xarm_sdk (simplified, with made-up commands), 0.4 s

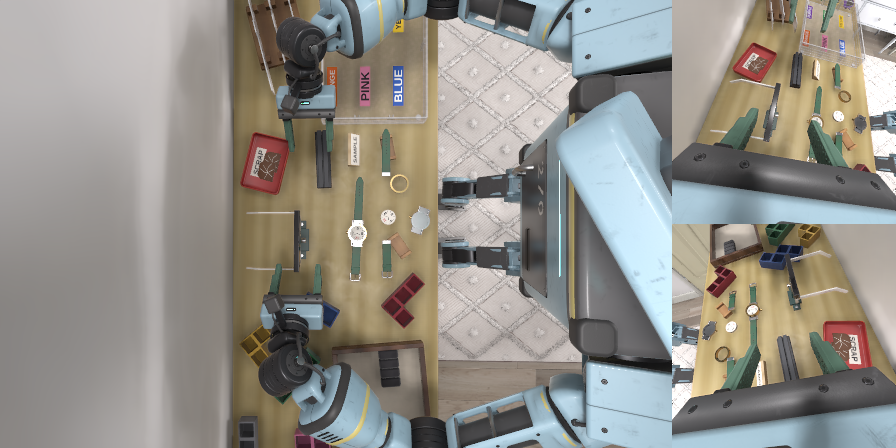R 516 -159 995, -1 72 -70, 100 0 -1, 70. L 538 107 1023, 0 -71 -70, -100 0 0, 70. Base. Camera 428 15 1810, 4 -1 -100, -100 0 -4
right.set_servo_cartesian([516.1, -159.0, 995.3, -179.5, -45.7, 89.8])
right.set_gripper_position(537)
left.set_servo_cartesian([537.7, 106.5, 1023.4, -180.0, -45.4, -90.2])
left.set_gripper_position(539)
base.move(0.0, 0.0, 0.0)

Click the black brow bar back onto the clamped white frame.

right.set_servo_cartesian([516.3, -159.2, 994.8, -179.4, -45.7, 89.7])
left.set_servo_cartesian([536.0, 110.6, 1028.0, -180.2, -45.4, -90.1])
